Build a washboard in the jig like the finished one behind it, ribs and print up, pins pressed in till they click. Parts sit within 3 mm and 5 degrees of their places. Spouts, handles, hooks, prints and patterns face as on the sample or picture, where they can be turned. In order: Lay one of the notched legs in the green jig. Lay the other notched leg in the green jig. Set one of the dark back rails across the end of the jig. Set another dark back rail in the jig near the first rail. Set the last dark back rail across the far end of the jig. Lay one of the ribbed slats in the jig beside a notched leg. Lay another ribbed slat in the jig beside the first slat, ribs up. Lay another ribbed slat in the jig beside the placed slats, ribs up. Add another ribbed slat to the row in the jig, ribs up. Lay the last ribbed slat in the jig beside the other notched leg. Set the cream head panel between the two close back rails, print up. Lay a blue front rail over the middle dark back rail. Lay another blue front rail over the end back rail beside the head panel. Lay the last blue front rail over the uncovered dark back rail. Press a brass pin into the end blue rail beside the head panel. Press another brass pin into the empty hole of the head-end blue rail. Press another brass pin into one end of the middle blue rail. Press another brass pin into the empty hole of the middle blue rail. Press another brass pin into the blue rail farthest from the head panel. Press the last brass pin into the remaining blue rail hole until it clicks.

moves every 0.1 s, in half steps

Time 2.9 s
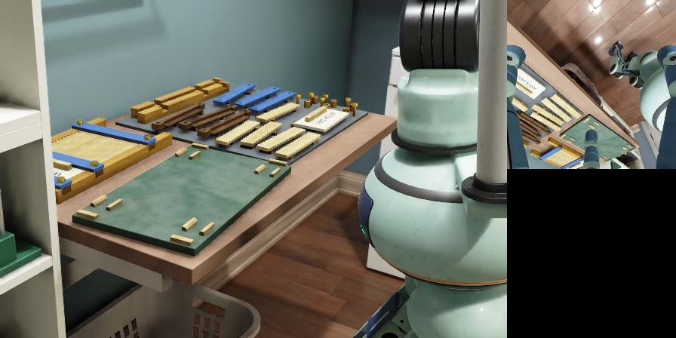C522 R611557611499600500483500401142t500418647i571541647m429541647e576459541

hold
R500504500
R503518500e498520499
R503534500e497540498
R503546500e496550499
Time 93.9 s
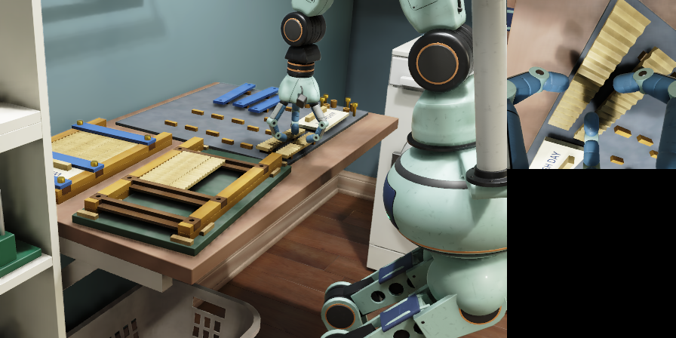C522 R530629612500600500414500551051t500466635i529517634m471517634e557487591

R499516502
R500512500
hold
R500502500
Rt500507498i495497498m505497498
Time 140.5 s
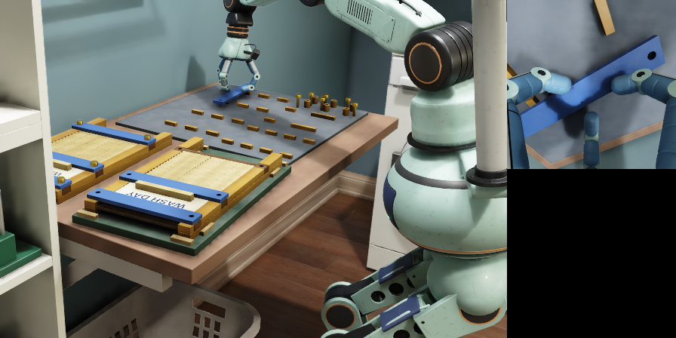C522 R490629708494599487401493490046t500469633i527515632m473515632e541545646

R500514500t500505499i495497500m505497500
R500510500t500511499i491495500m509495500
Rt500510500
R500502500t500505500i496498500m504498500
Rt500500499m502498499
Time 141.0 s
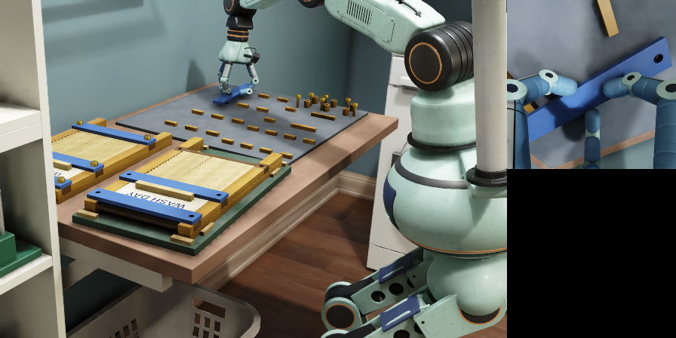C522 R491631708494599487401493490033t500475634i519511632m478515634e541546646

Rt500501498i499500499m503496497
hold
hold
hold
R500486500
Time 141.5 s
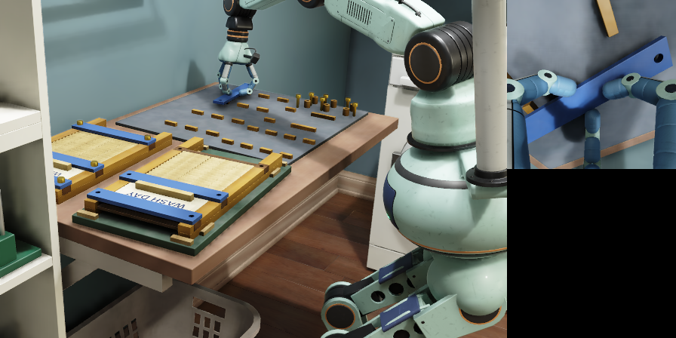C522 R490631708494599487401493490033t500474633i518511632m478514633e541546646

R501468496
R500448476503492500500
R500440451503484500500
R500450422503474500500
R500468398503466500500
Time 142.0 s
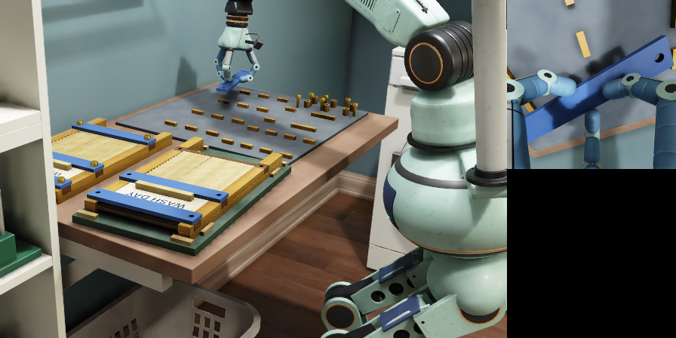C522 R491618694496599489403493475033t500474633i518511631m478514633e541529638

R500486388501464498500
R501494384501462498500
R504498386501464498500
R503500383500462500500
R501500384498462499500
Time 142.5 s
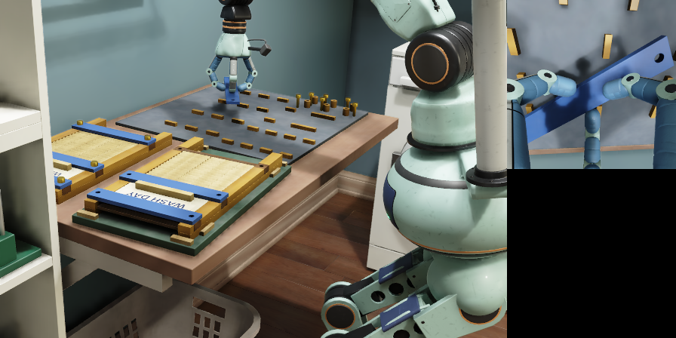C522 R491617663500599490418494443033t500474633i518511631m478514633e541509619

R501500386500464497500
R501498386501464498500
R502498385501462498500
R502500382498462499500
R500500385497464498500
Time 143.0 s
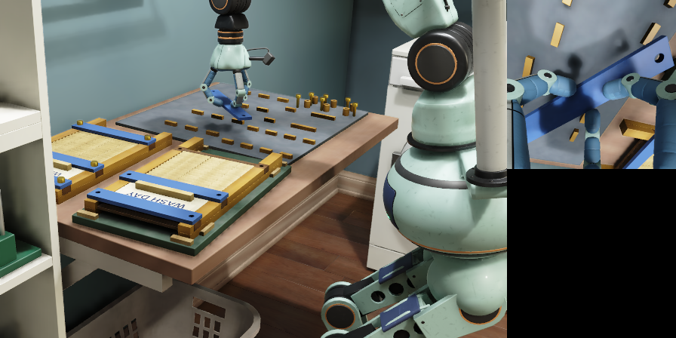C522 R492618631504600492443495418033t500474633i518511631m478514633e542498602

R501498386498464499500
R501498386498462499500
R501500384497462498500
R501500384497462498500
R501500386497464498500
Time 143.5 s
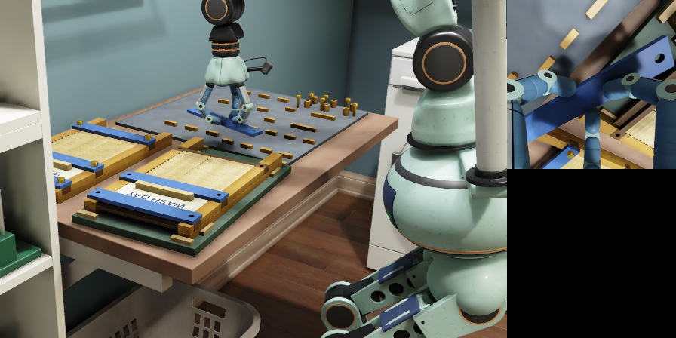C522 R492617599509599493476495403033t500474633i518511631m478514633e544493588

R501500386497464498500
R502504389497464498500
R502508396497466498500
R501516418497474498500
R500522444496482499500
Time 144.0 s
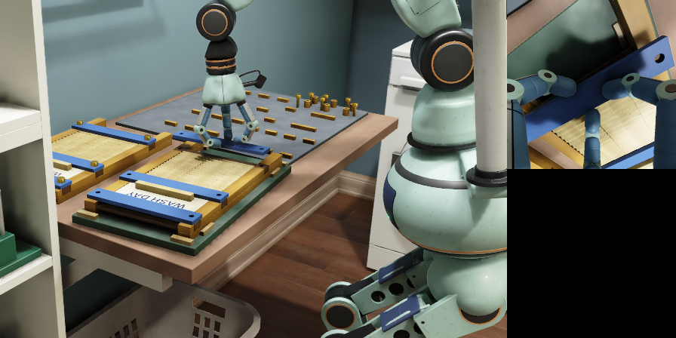C522 R493620573513599495505494400033t500474633i518511631m478514633e543493578

R501520471497492500500m502496499
R500514493
R500508500
hold
hold
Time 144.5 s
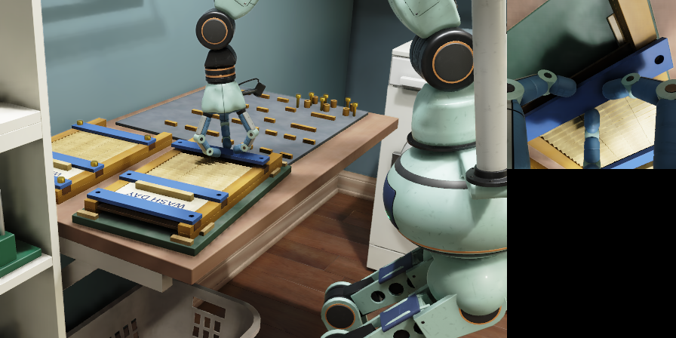C522 R493623571513599494507493400033t500474633i518511631m478514633e541495577

hold
R500506500500498500500
R500510500
R500510500502498501500
R500506500
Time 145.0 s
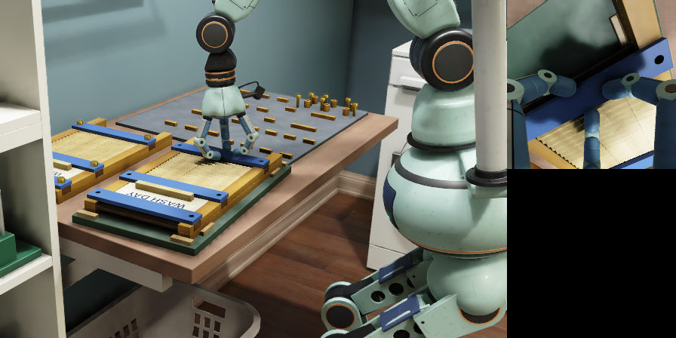C522 R493625571512599495508494401033t500474633i518511631m478514633e540496577

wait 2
R500502500m502497499
Rt500501500m501499500
Rt500499500i501501500m499501500
R502500501t500496500i503502500m497502500
R502492501t500495500i504502500m496502500
R503480507500502500500t500506500i497498501m501499499
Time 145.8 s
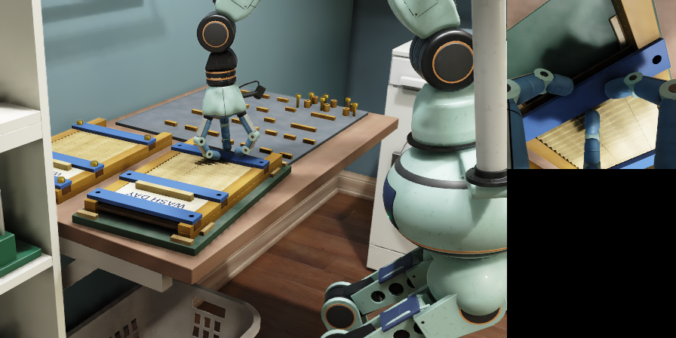C522 R493624571512599495508494401040t500470633i521512632m475515633e540495576

R510478531500504500500i497498501m501499499
R519484560502508501500m501499500
R529490588503512502500t500504500i497498500m499500500
R536494606503514502500t500503500m499500500
R539496612503516502500
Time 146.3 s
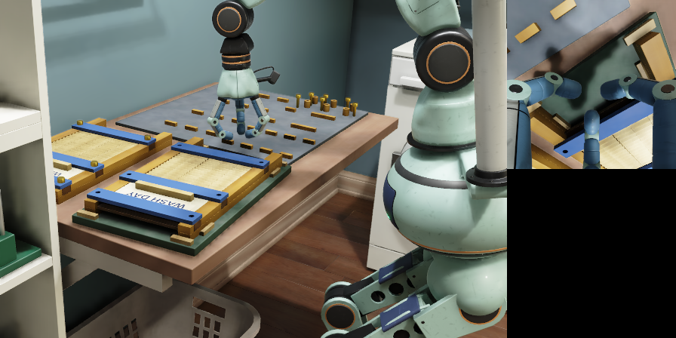C522 R500620592510599495498495400029t500480633i516509632m476514633e546491583

R539498612503516502500t500499499i499499499m503498499
R540500611504514501500t500500499i497498499m505497499
R540502613504514501500t500501500i500500501m504497500
R539502612503516502500m504498500
R539500612505516503500i501501501m504498501
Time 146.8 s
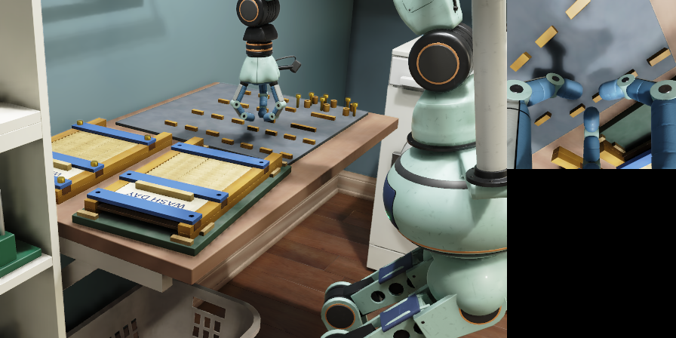C522 R511620622506600495483497401024t500481633i515509633m480511632e551490593

R539500615506516502500t500501500m504498500
R539500612504516501500t500501499i499499499m501499499
R540500613503514502500t500502499i497498498m502499498
R539500615503514502500t500501500i501500500m501499500
R539502612503516502500t500500501
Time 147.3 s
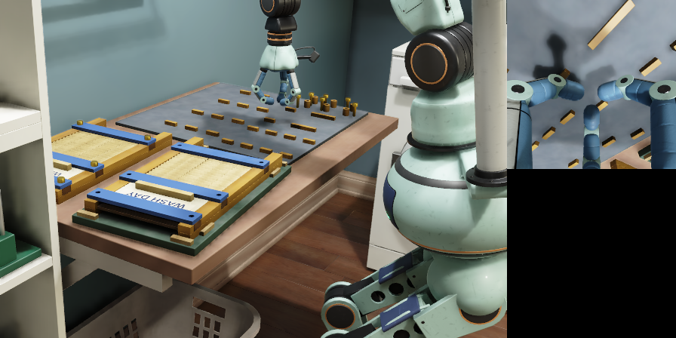C522 R522620653503600497469498405019t500483632i514508632m484510632e553493607

R537502611504516501500i502501501
R539500612504516501500t500499500
R539500612503516502500
R538502607503514502500
R535504600503514502500
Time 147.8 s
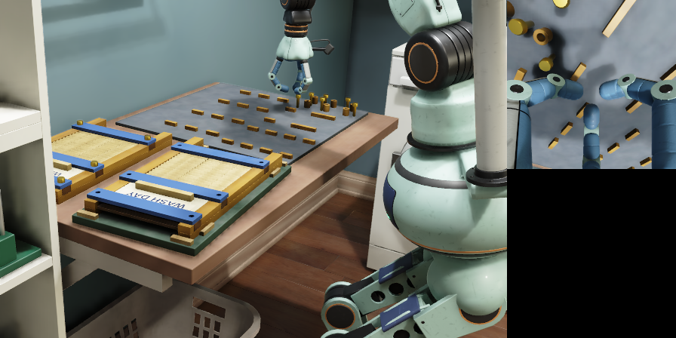C522 R532620684501600498456499410021t500482632i516509633m484509632e556500623

R529508581503512502500
R520510558503508502500
R510510531
R503510509
R500506500
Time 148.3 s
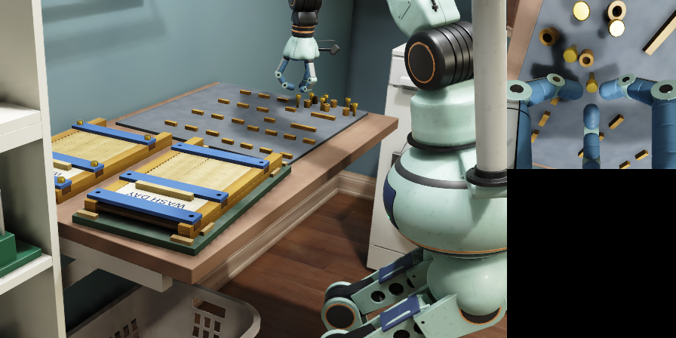C522 R536623694500600500451499413021t500482632i516509633m484509632e558506631

hold
hold
R498508499
R498516499
R500518500
R500516500t500505500i496498500m504498500
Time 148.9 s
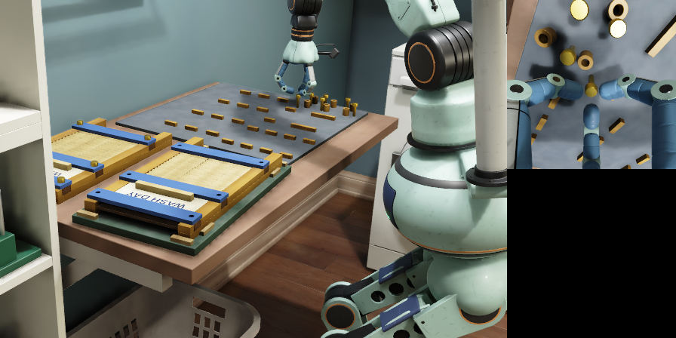C522 R536626694500600500451500413021t500482632i516509633m484509632e557507632

R500510500
R500504500t500505500i495498500m504498500
Rt500504500i495497500m504498500
Rt500504500m504498500
Rt500500499i498499498m502499499
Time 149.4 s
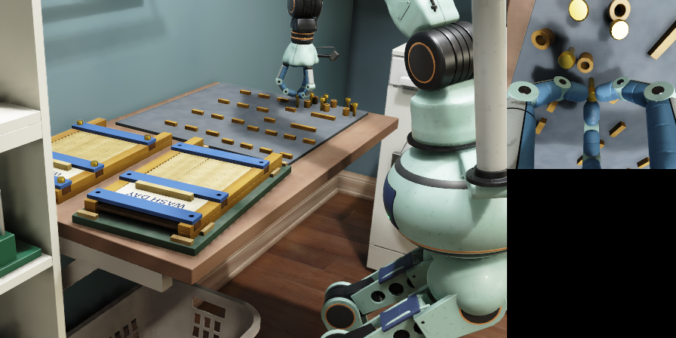C522 R536627694500600500451500413010t500488633i511507633m488507633e557508633

Rt500502498i496497496m504498497
Rt500502497m504498496
Rt500504498i495497497m505497497
hold
hold
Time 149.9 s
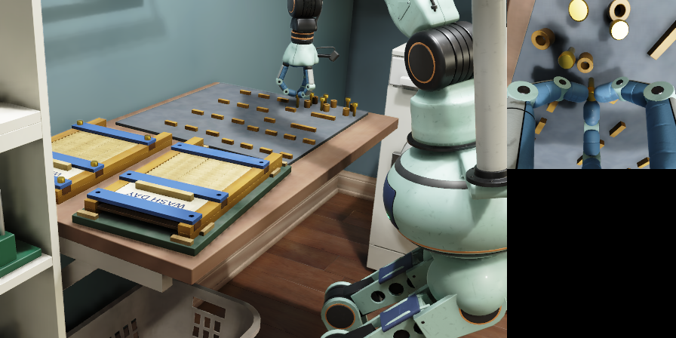C522 R536627694500600500451500413009t500487632i510506632m489507632e557508633

R500488500
R500472500
R498460499
R496452492
R483446469
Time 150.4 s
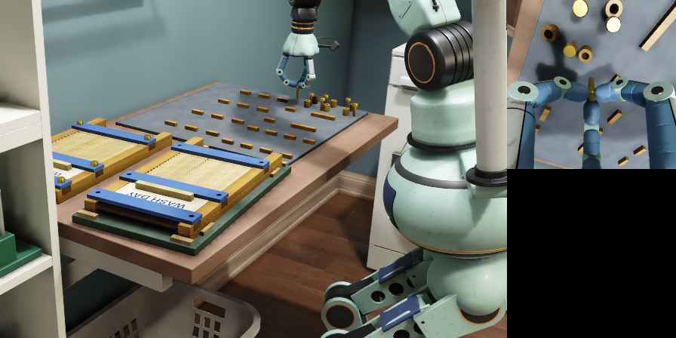C522 R535619694500600500451500413009t500488632i510506633m489507633e558504629

R466448440
R450462411
R439480394
R437492388t500505497m506496495
R437498388i494496496m506495495
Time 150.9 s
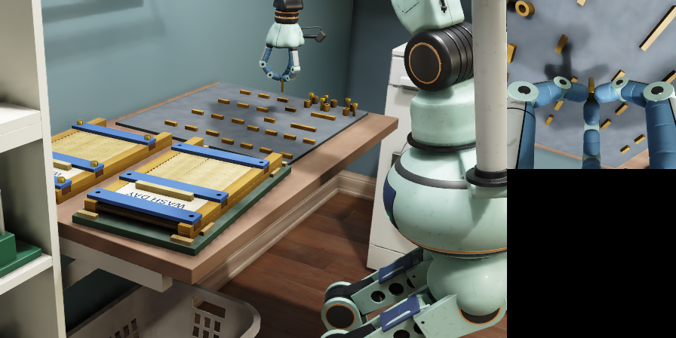C522 R522610670500600501451500413009t500488632i510506633m489507633e556494612

R435500387t500506496i493496495m507495494
R437500388
R435500384
R435500387498500503500
R435500387
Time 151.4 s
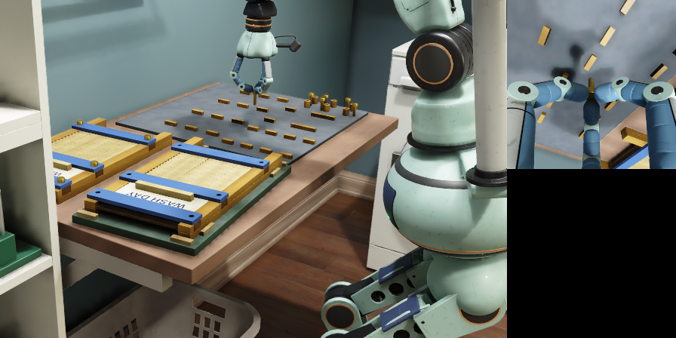C522 R504610639500600501451500413009t500488632i510506632m489506633e554490597

R438500386
R435500387
R434500388
R435502387
R437502388
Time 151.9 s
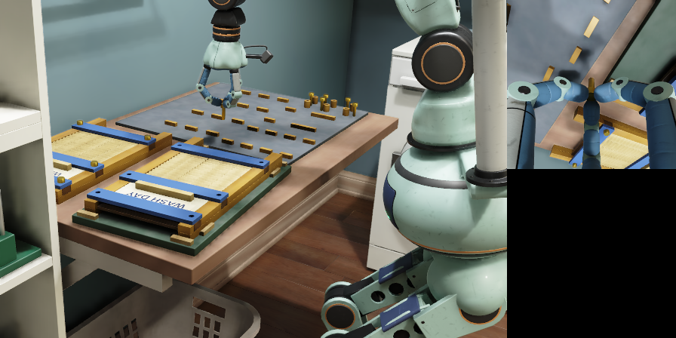C522 R487610608500600501451500413009t500488632i510506632m489506633e549490587

R435502387
R435500387
R436500385
R435500387
R435502387
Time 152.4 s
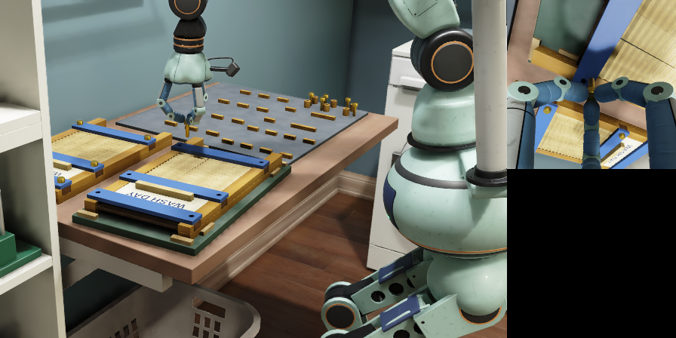C522 R469610576500600500451500413009t500488632i510506632m489506633e539496577

R435502387
R437502388498500503500
R436500385t500505497i495496497m506495495
R437500388i494495496
R437502391t500506496m507494494
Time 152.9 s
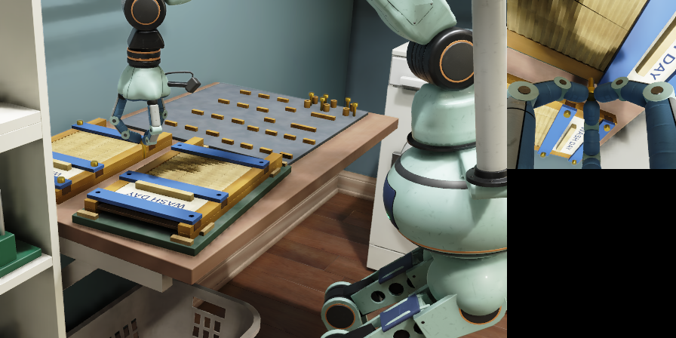C522 R452610545499600500451500413009t500488633i510506633m489506633e527508564

R437504391t500505497i495496497m506495495
R443508397t500506496i494496496
R453514416m507494494
R466518440
R482516470
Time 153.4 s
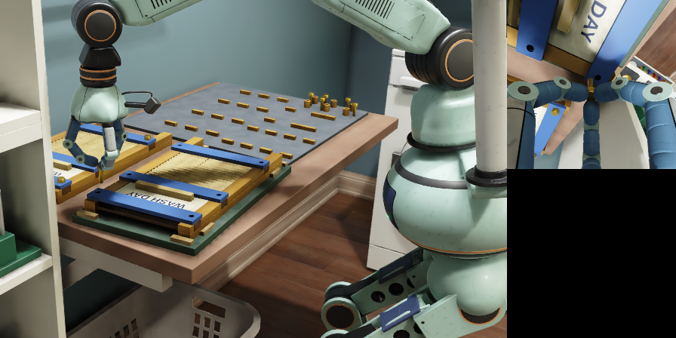C522 R438613521499600500451500413009t500488633i510506633m489506633e517527550

R494514491t500504497i496497497m505496496
R498508499
hold
hold
hold
R500500500498500499500
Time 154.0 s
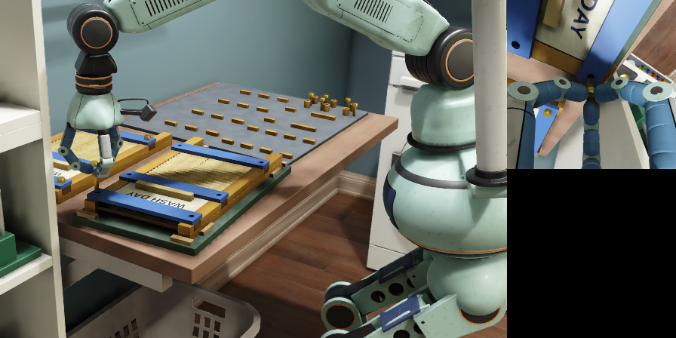C522 R437615519499600500451499413009t500487633i510506633m489506633e516529550

R500502500498500496500
R500504500499500494500
R500506500499500494500
R500510500
R499514502
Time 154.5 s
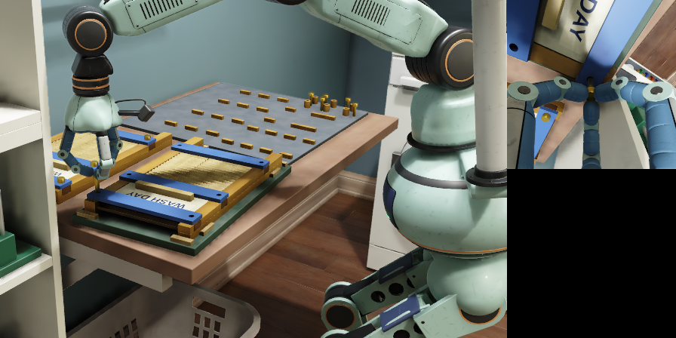C522 R437616519502600498451500413009t500487633i510506633m489506633e514532550

R500516500
R500514500
hold
Rt500505497i496496497m505495496
Rt500506497i495496496m506495495
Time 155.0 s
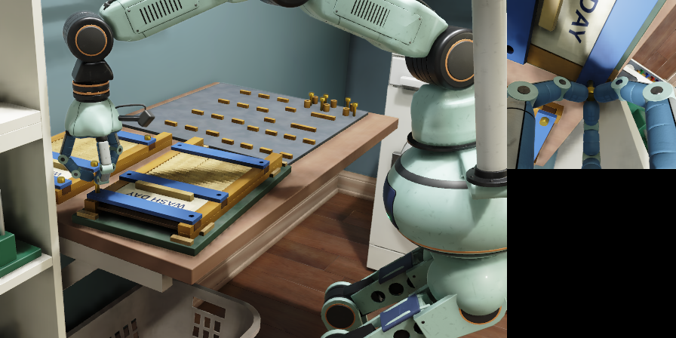C522 R437618519502600498451500413009t500487632i510506633m489506632e514533550

Ri494495496m507494495
R500506500t500507495i493494494m508493493
R500516500t500511493i488492491m513491489
R500526500t500511492i488491490
R500532500t500512492i487491490m514490488
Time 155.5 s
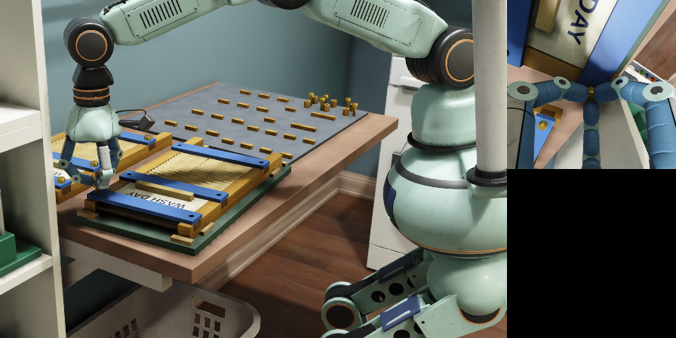C522 R437620519502600498451499413009t500487632i510506632m489506632e514534549

R500534500
R500542500i484491488m516491488
R500546500t500514491i483490486m517490486
hold
Ri482490485m518490486
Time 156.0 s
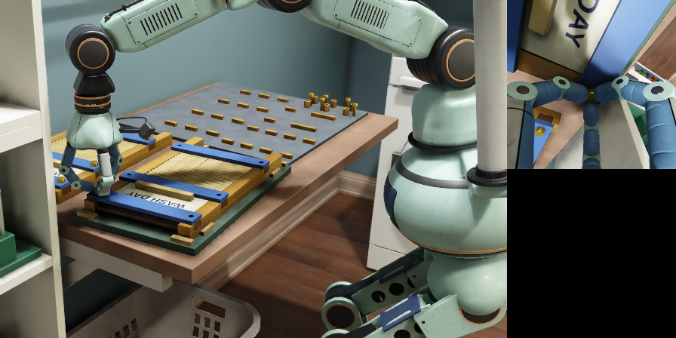C522 R437623519501600498451499413009t500487631i510506632m489506631e513535549

R502520501t500515491i481489484m519489485
R502510501
R500502500t500515490m519489484
R500496500
R500496500t500514490i482489484m518489485
R500496500t500510493i486492489m514492490
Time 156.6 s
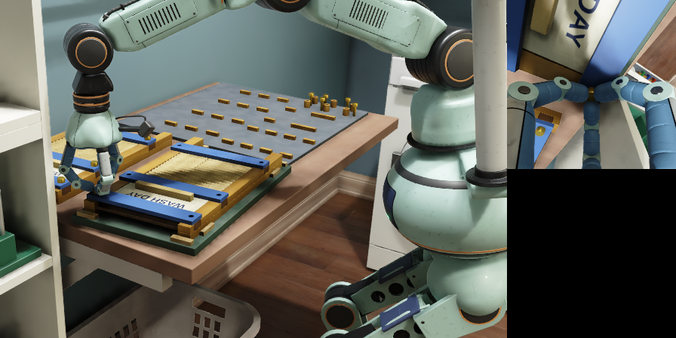C522 R437623519502600498451500413008t500488633i510506633m489506632e513535549

Ri487493489m513492490
Ri486492489
R500500500
R500510500i487493489
R500518500t500507495i490494492m510494493
R500512500t500503499i496498498m504498498
R500504500t500499500i501500500m499500500
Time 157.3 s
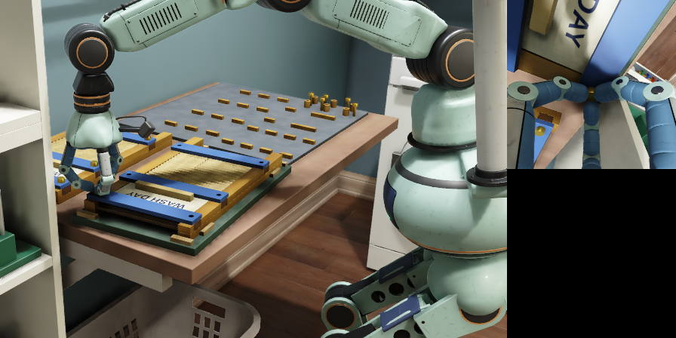C522 R437623519502600498451499413009t500487632i510506632m489506632e513535549

R500502500t500497500i503502500m497502500
R502500501t500496500
R502490501
R504478505t500497500i504502500m497502500
R520474524t500498500
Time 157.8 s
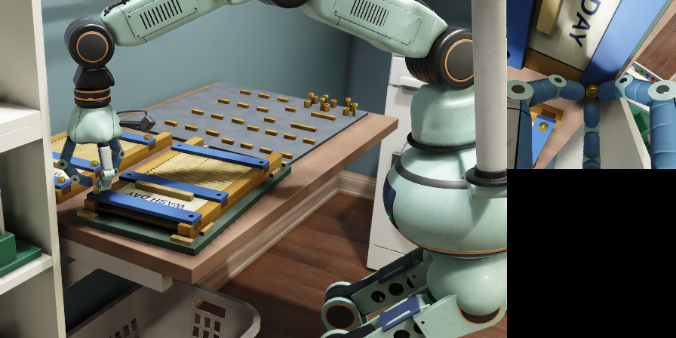C522 R438620520502600498451500413018t500483632i514508632m486509632e514533550

R540478547
R559484573
R574490590
R581496598
R583498597
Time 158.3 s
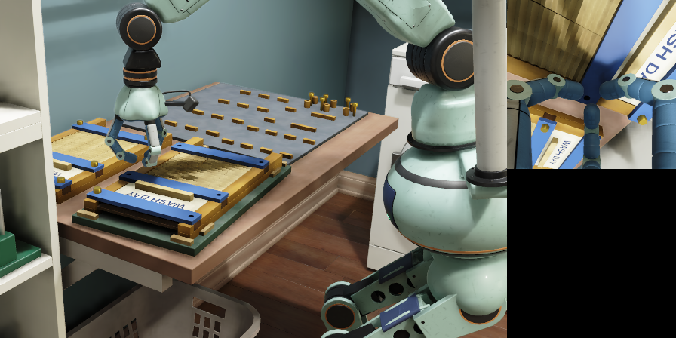C522 R456617542501600498451499413020t500482632i516509632m484509632e525511562

R583500597
R583500597
R584500600503500500500
R581500598
R582500599
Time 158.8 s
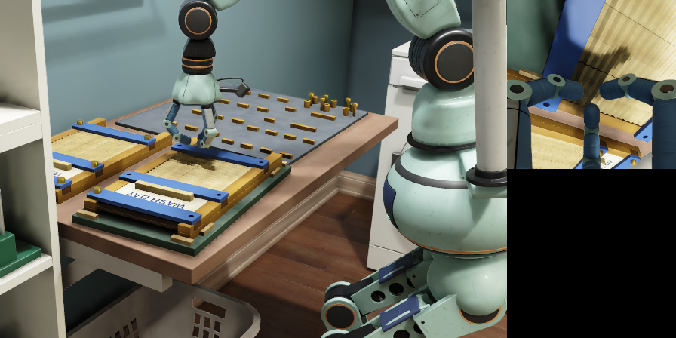C522 R479617569501600498451499413020t500482632i516509632m484509632e539496574

R582500599
R584498600
R584498600
R582500599
R581500598
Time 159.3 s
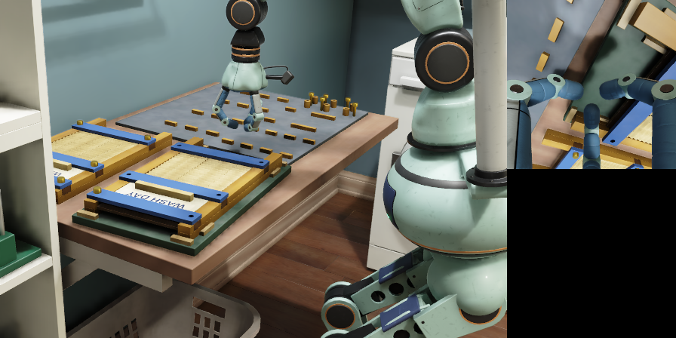C522 R502617596501600498451499413020t500482632i516509632m484509632e553488583

R581500600
R581500600
R583500602503500500500
R582500599
R582500599
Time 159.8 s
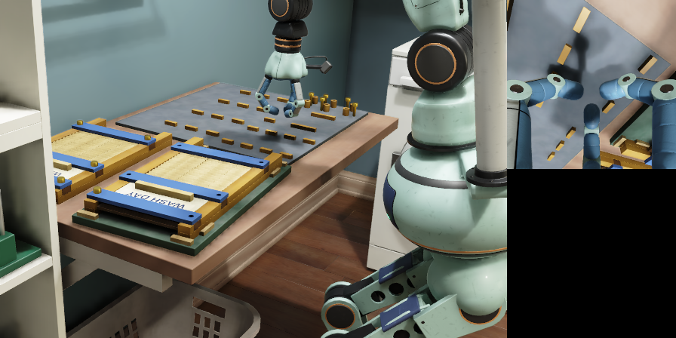C522 R525617622500600499451499413020t500482632i516509632m484509632e562484589

R583500602
R583502602
R583502602
R581500600
R583500602
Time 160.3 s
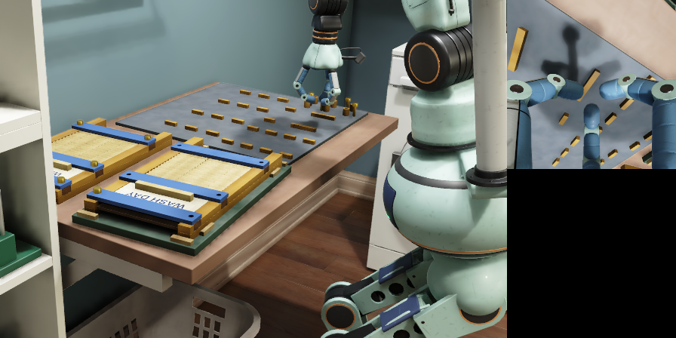C522 R547617649499600499451498413020t500482632i516509632m484509632e566485600

R581500600
R581502600
R579506596
R572512589
R559520573
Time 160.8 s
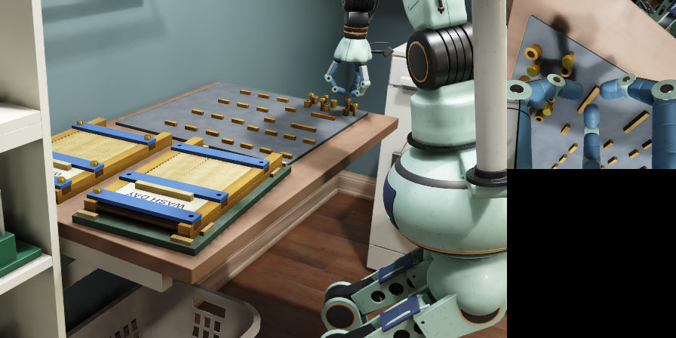C522 R569619674499600499451499413020t500482632i516509632m484509632e571490617

R541526553
R519522528
R505516511
hold
R500502500
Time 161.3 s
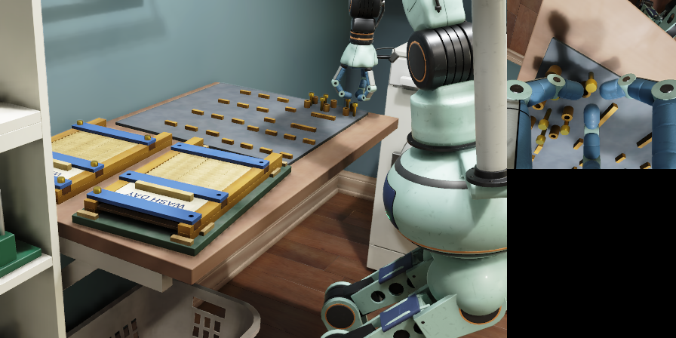C522 R573623679500600499451499413020t500482632i516509632m484509632e572494624

hold
hold
R500508500
R500516500502500501500
R500518500
R500516500t500505500i496498500m504498500
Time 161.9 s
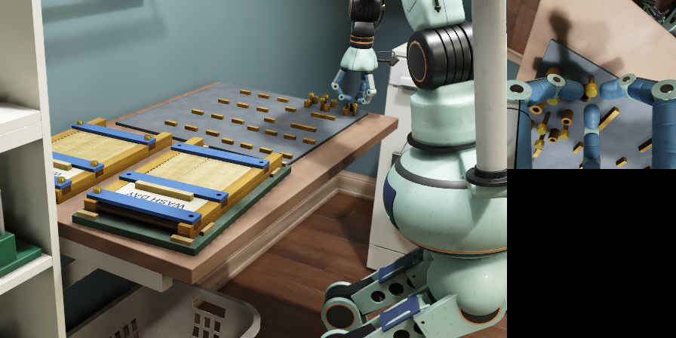C522 R573626679500600500451500413020t500482632i516509632m484509632e572495626

R500510500
Rt500505500i496498500m504498500
Rt500504500i496498500m504497500
R500500500t500504500i496498500m504497500
Rt500501499i497499499m502498499
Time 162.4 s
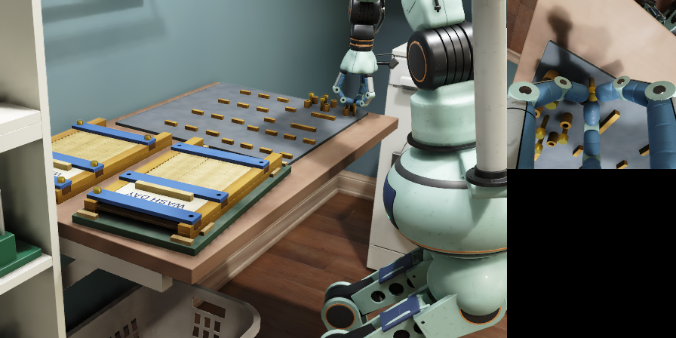C522 R573627679500600500451500413009t500488633i511506633m489507633e572496627

Rt500502498i496498497m504498497
R500502500
hold
Rt500503498i495498496m505498496
Ri494497496m506497496
R500498500t500504497i494497495m506497495
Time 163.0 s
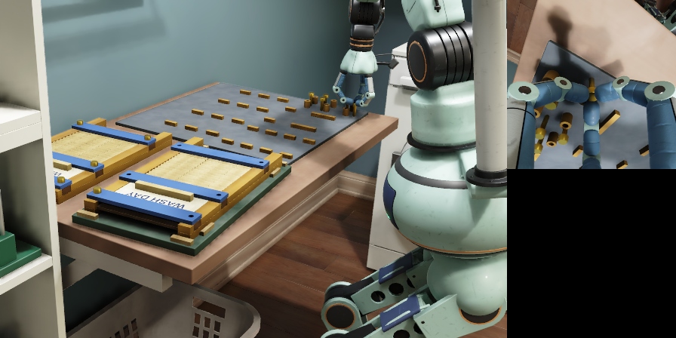C522 R573627679500600500451500413009t500488632i511506632m489506632e572496627

R500486500i493496495m507496495
R500472500
R500460500
R495452494
R479444471
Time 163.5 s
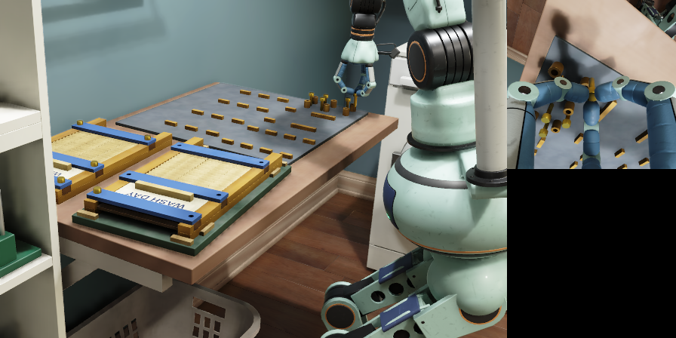C522 R572619679499600500451500413009t500488632i511506632m489506632e573492621

R460446443
R441462417
R428484401
R424496396
R425498391
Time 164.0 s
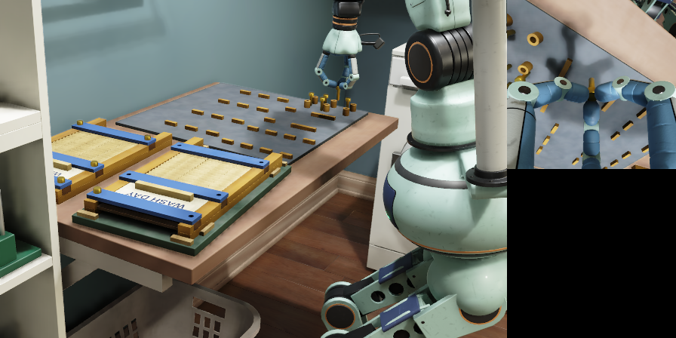C522 R556611656500600501451501413009t500488632i511506632m489506632e570484600

R427500391
R427500388
R430500390
R428500386496500502500
R429500385
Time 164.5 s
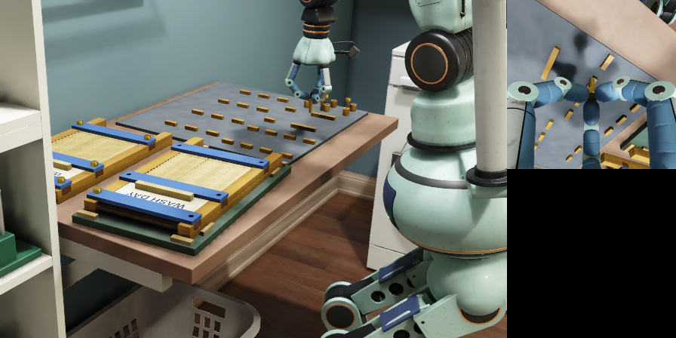C522 R537610626500600501451501413009t500488632i511506632m489506632e571480585

R432500384
R435502384
R434502381
R436500382
R437500381496500502500
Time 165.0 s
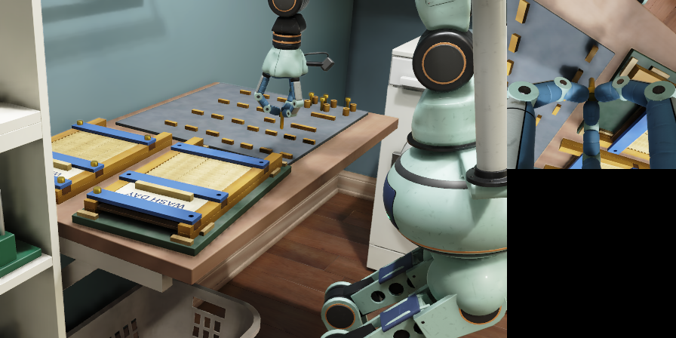C522 R519610595501600501451501413009t500488632i511506632m489506632e570480580

R440502380
R441502378
R442502377
R444502378
R446502377
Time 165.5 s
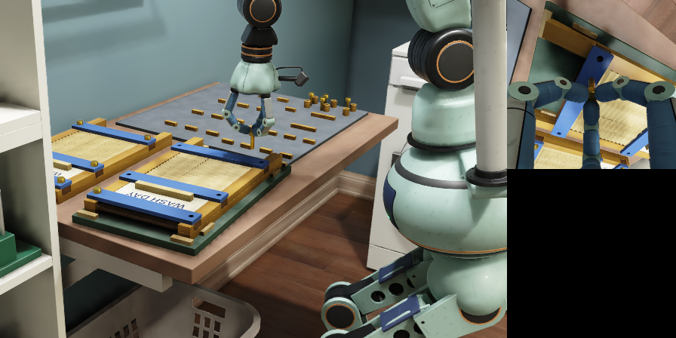C522 R503610562500600500451500413009t500488632i511506632m489506632e560484574

R449502377
R449502374
R450502372
R452502374
R454502373
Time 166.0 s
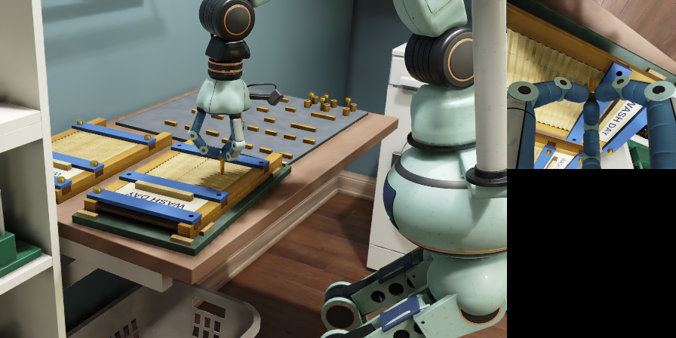C522 R490610529500600500451500413009t500488632i511506632m489506632e547492561

R458504378497500500500
R460508382
R467516404
R476520430497500500500
R486518464t500503498m508497495
